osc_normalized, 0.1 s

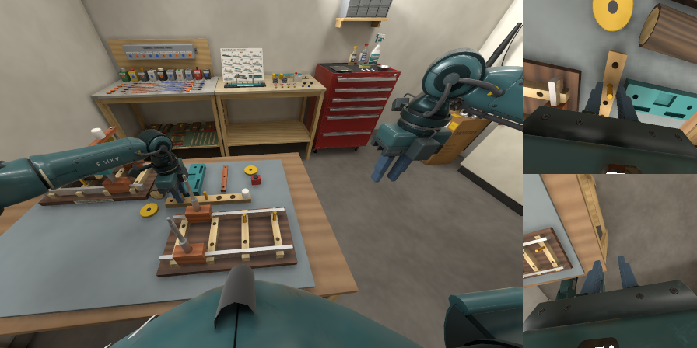R 378 -322 237, 0 0 -100, -2 -100 0, 30. L 525 225 56, 0 -1 -100, 100 -2 0, 26. Base. Camera 112 -8 512, 73 -7 -67, -10 -100 0

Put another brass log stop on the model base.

[0.000, 0.000, 0.000, 0.000, 0.000, 0.000, 0.46, 0.000, 0.000, 0.000, 0.000, 0.001, -0.013, 1.00, 0.000, 0.000, 0.000]
